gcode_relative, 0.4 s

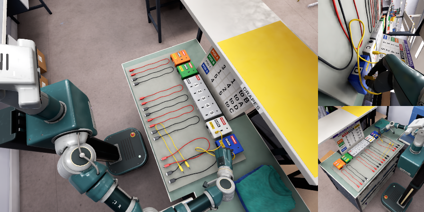R 653 -341 890, 73 2 -68, 1 100 4, 0, tips 14 37 124, 16 57 125, 7 45 63, -10 43 56, -22 42 51. Base. Camera 334 -294 1723, 9 37 -92, 93 -36 -5

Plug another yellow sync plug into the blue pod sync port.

G91 G1 X-0.3 Y-1.0 Z-3.3
M100 (thumb) 1.8 0.0 0.0
